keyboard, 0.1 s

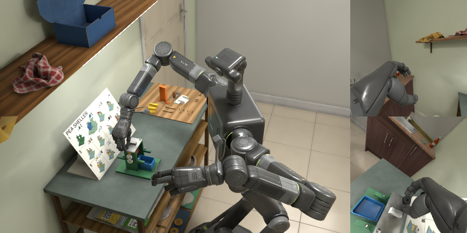R -280 1217 1416, 0 100 0, -39 0 -92, 27, tips 15 26 124, 23 67 125, 6 68 125, -10 40 66, -22 39 59. L -62 875 849, -67 66 35, 73 50 47, 61, tips 15 -8 124, 24 -85 125, 6 -85 125, -10 -40 66, -21 -39 59. Base. Camera 1382, -2 59 80, 100 3 0

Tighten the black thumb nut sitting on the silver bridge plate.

R> q7 little 0 1 1
